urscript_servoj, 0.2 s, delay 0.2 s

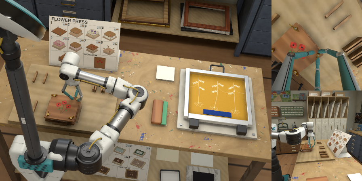R joints 91 28 -81 113 90 -98 155, 529 -18 77, 0 0 -100, 35 -94 0, 21, tips 0 -16 199, 15 3 199, -15 13 200. Torso joints 305. Base. Camera -651 -411 1695, 62 3 -78, 12 -99 6
servoj([1.5961, 0.4938, -1.4210, 1.9809, 1.5789, -1.7109, 2.6986])
rq_move(225)
set_thumb([0.000, -0.016, 0.199])
set_index([0.015, 0.003, 0.199])
set_middle([-0.015, 0.013, 0.200])
set_torso([0.305])
set_base([0.000, 0.000, 0.0000])

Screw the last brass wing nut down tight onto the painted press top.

servoj([1.6013, 0.5102, -1.4183, 2.0079, 1.5877, -1.7086, 1.9928])
rq_move(195)
set_thumb([0.000, -0.015, 0.199])
set_index([0.009, 0.039, 0.200])
set_middle([-0.006, -0.026, 0.188])
set_base([0.000, 0.000, -0.0001])
